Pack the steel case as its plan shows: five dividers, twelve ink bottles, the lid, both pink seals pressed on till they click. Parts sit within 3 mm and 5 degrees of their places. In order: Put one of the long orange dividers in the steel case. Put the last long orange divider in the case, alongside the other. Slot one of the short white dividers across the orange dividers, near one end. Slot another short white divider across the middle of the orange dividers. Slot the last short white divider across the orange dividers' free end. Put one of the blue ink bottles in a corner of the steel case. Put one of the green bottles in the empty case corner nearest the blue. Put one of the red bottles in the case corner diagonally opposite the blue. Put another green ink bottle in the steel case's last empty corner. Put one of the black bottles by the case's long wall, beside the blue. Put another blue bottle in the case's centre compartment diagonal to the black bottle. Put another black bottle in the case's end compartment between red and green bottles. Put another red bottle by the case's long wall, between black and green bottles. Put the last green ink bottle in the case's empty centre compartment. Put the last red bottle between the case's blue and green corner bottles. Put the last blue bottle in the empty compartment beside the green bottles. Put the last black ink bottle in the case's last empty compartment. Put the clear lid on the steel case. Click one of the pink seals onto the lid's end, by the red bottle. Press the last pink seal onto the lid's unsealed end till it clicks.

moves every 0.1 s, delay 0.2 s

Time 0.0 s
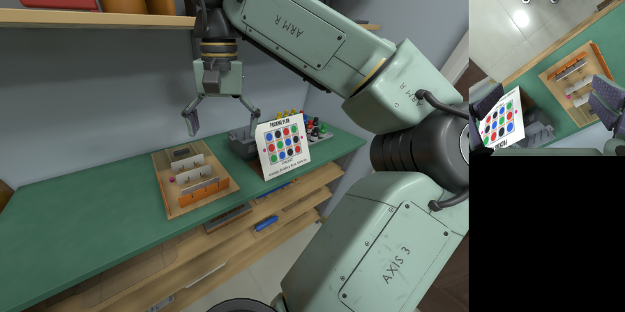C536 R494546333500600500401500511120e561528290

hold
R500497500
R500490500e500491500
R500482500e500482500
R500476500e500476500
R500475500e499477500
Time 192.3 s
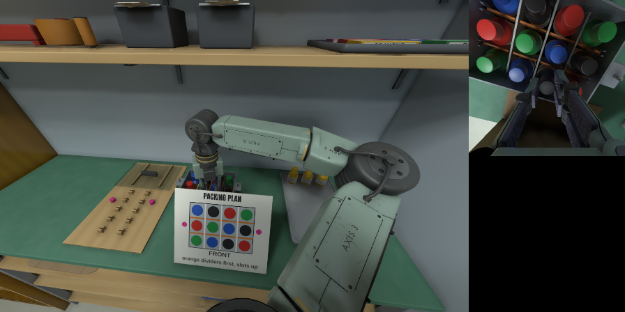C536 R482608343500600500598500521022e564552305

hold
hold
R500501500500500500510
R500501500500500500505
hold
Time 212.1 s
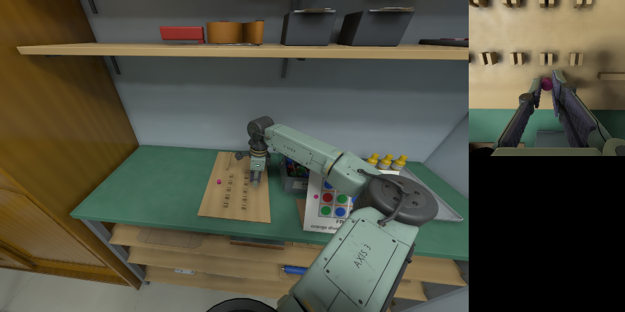C536 R523622372500600500511500599016e574565298

R520456507
R529461510
R536470512
R540479513
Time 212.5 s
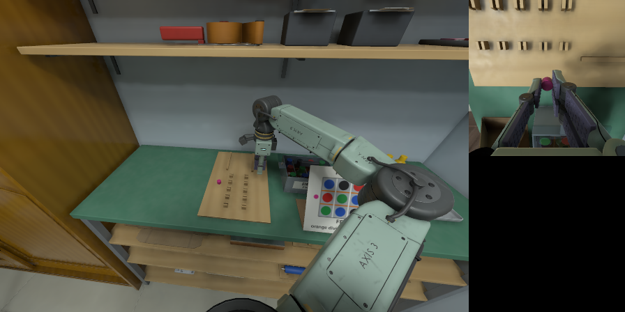C536 R528605374500600500511500599016e573557297

R537489513
R531494511
R522498508
R515499505
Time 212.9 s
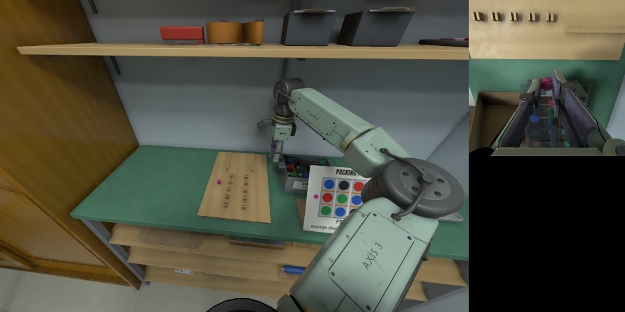C536 R545595380499600500511500599016e572554296

R508500502
hold
R500501500500501500500
hold
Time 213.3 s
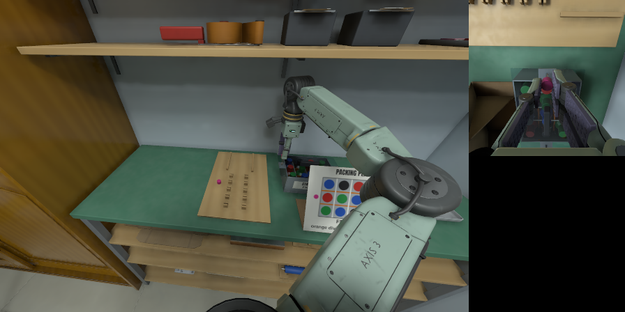C536 R551594382500600500511500599016e572554296

hold
hold
R500510500
R500519501
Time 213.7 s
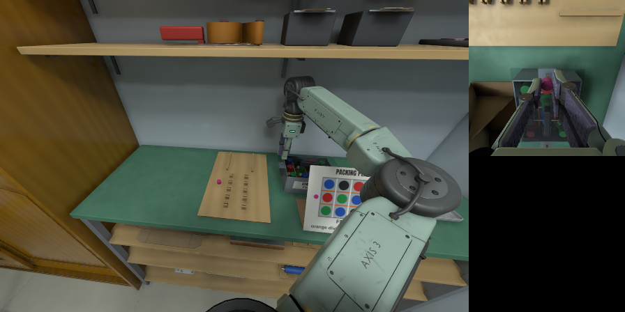C536 R551595382500600500512500599016e572554296

R501519501
R500511500
R500507499
R500507500
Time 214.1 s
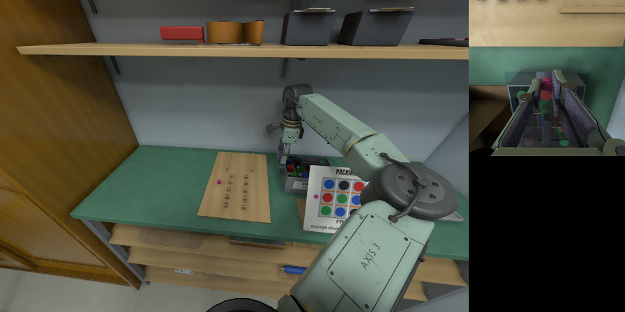C536 R551601382500600500512500599016e573557296

hold
hold
R500505500
R500509500
R500512500
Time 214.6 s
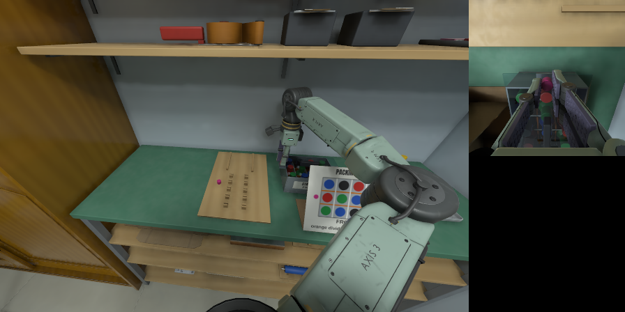C536 R551603382500600500512500599016e574558296

R500515501
hold
R500515501
hold
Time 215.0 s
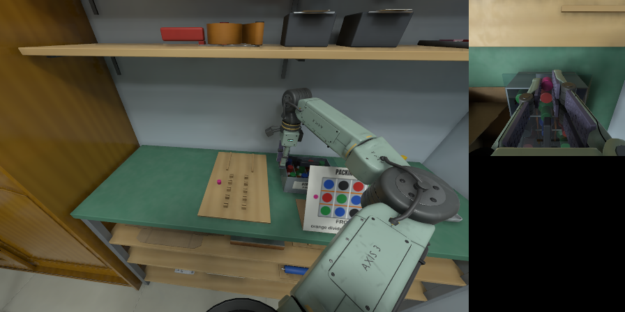C536 R551603382500600501512499599016e574559296

hold
R500511500
R500507500
R500503500
R500499500
hold
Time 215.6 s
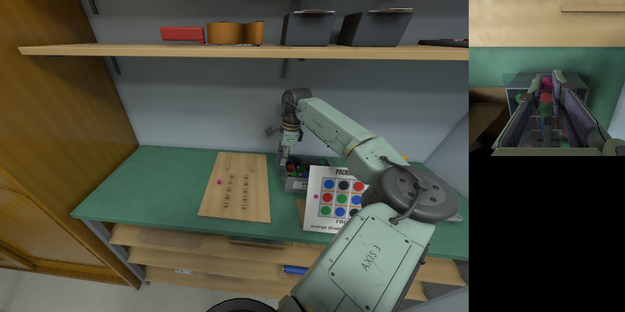C536 R551603382500600500512500599016e574558296

hold
R500499500500500500510
hold
hold
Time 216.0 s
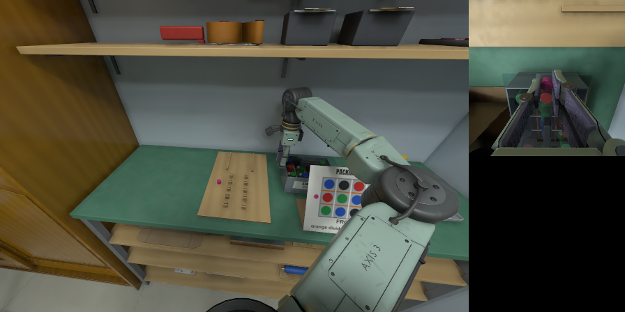C536 R551603382500600500512500599016e574558296

hold
hold
hold
hold
